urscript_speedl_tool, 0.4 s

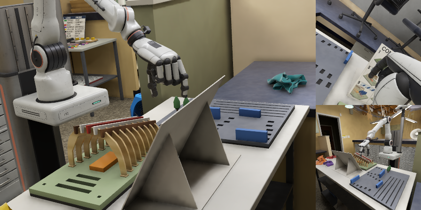R 0 373 1292, 6 100 -4, 82 -7 -57, 66, tips 21 7 177, 21 125 178, 9 62 105, -14 57 94, -30 55 85. Base. Camera 575, -3 31 95, 100 10 0

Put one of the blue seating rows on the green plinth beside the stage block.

speedl(in_tool([0.220, 0.092, 0.050, 0.05, 0.08, 0.01]), a=5)
rq_move(132)
set_thumb([0.000, 0.000, 0.000])
set_index([0.000, 0.000, 0.000])
set_middle([0.000, 0.000, 0.000])
set_ring([0.000, 0.000, 0.000])
set_little([0.000, 0.000, 0.000])
set_base([0.000, 0.000, 0.000])
